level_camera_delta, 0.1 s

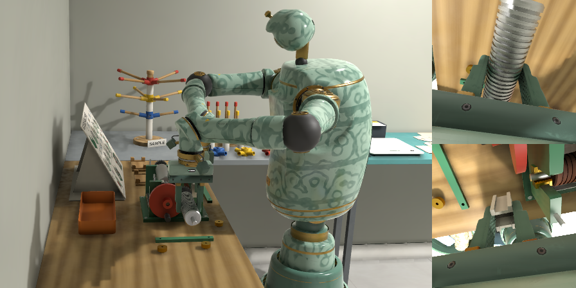R -30 576 1731, 0 100 1, -18 -1 98, 24. L -45 538 1446, 0 100 0, -98 0 -18, 41. Base. Camera 708, 1 25 97, 100 -5 0

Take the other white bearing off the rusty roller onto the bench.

R516543472499500500487 L500498501500500500486 B500500500
